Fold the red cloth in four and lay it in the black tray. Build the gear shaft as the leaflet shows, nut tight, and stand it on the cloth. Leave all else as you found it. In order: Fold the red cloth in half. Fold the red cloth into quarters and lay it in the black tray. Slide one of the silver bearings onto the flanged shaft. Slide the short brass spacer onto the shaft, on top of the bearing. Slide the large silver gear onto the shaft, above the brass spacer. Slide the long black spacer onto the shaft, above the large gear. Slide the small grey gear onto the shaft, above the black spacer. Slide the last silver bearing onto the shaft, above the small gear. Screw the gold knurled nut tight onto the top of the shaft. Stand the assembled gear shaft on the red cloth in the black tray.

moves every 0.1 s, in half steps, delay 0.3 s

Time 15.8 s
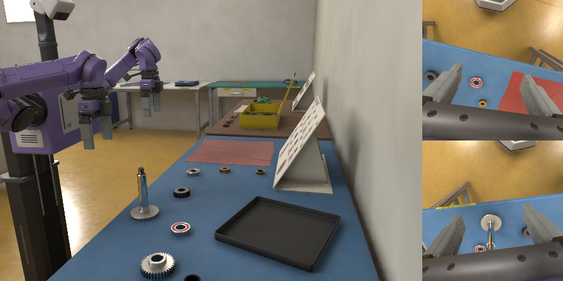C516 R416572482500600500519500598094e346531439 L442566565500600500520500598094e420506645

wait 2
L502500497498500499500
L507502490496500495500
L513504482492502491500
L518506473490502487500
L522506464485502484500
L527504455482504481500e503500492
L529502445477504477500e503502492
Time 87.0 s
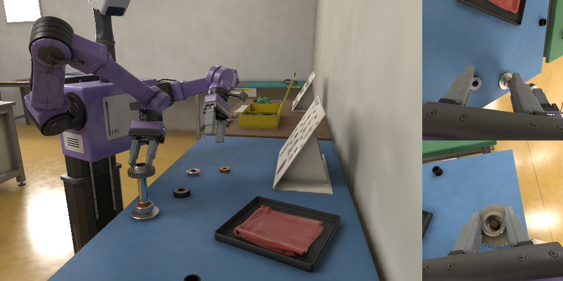C516 R449584465486571430402500520038e407501452 L501575502489581442452444432059e516540617

R499572502
R499554502e534536495
R499536502
hold
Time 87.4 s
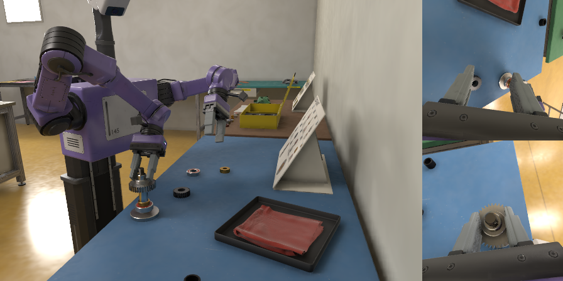C516 R449596465486570430402500520038e415507451 L501575502489581442452445432059e516540617

R499504502
hold
hold
R500502500500500500526
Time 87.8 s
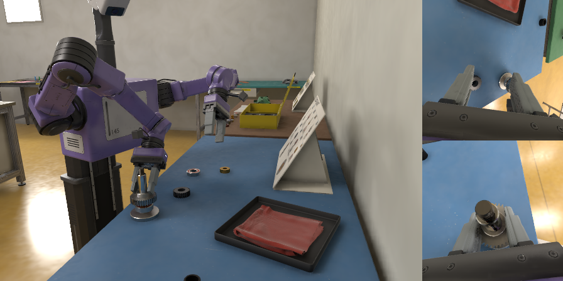C516 R449604465486571430402500520038e419512450 L501575502489581442452445432059e516540617

hold
hold
hold
hold
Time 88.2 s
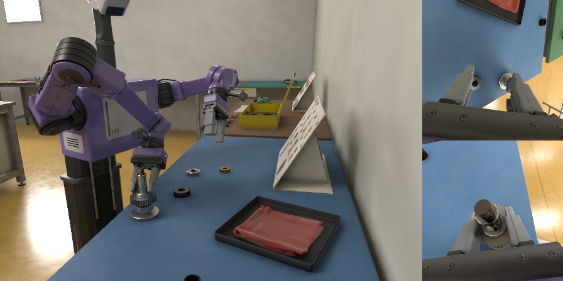C516 R449604465486570430402500520056e419512450 L501575502489581442452445432059e516540617

hold
R504480518
R507458538
R513434562
R514418571e493448555
R513396552e470444543
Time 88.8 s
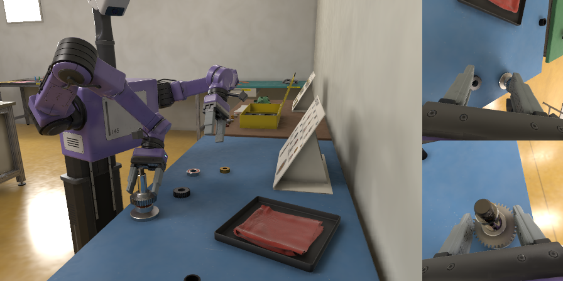C516 R449603466486571430402500520064e420512450 L501575502489581442452445432059e516540617

R511382521e444444521
R511376486e426448502
R516388459e427464487
R527430428e448496463
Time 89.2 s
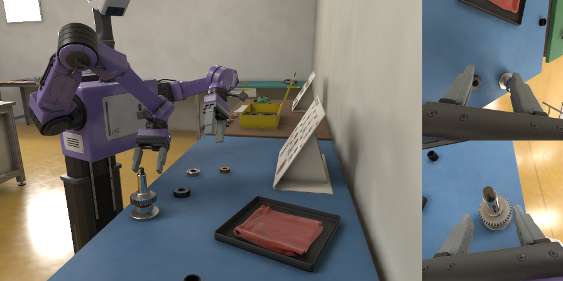C516 R451589477487570430402500519064e418502460 L501575502489581442452444432059e516540617

R538480403499500502495e473528442
R544524385e496552429
R545548384e506566426
R543560384
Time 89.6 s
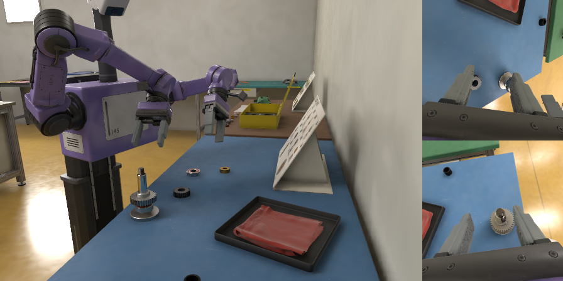C516 R454570472487571431402501519064e406496458 L501575502489581442452444432059e516540617

R542562389
R542562389
R543562387e501582446
R543564387e500584450
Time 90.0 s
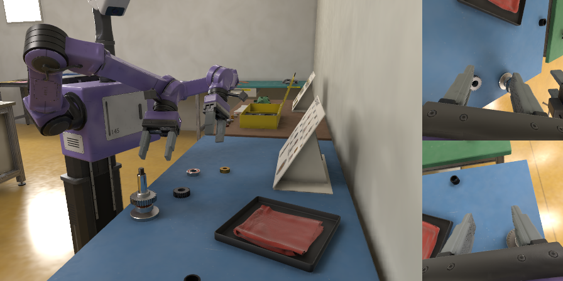C516 R462576452486571431402499520059e406506445 L501575502489581442452445432059e516540617

R543564387e500582457
R540562387e503576467
R540562387e507574475
R543562387e509570482
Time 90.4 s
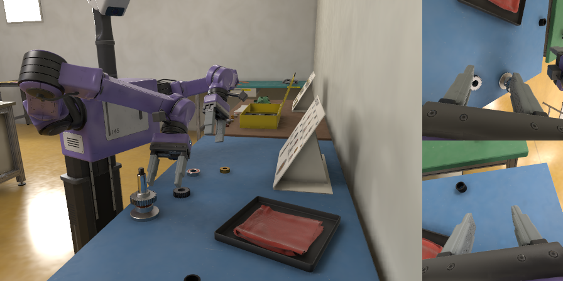C516 R470587432486571431402499520059e407520435 L501575502489581442452444432059e516540617

R543564387e516566489
R543562387e522560497
R541562390e526560502
R536554402
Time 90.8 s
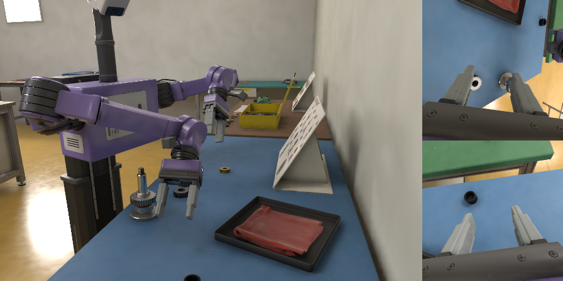C516 R478598412485571431402499520059e408533431 L501575502489581442452445432059e516540617

R530546420
R519528449
hold
hold
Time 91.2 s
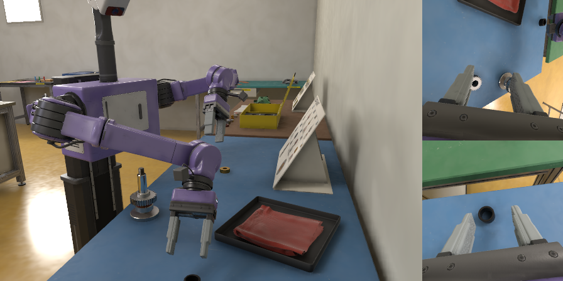C516 R486608393485571431402499520059e414544431 L501575502489581442452445432059e516540617

hold
R497516500
R496532499
R496542499
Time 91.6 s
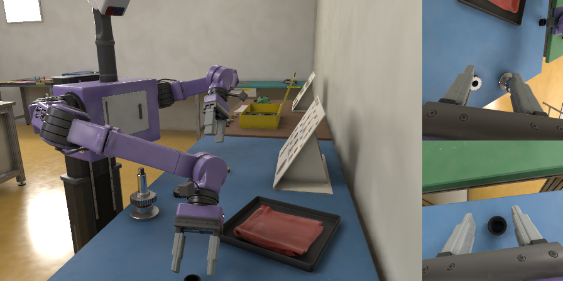C516 R488612387486571431402500520059e416547432 L501575502489581442452445432059e516540617

R496538499
R497526500501500498500
hold
R500502500
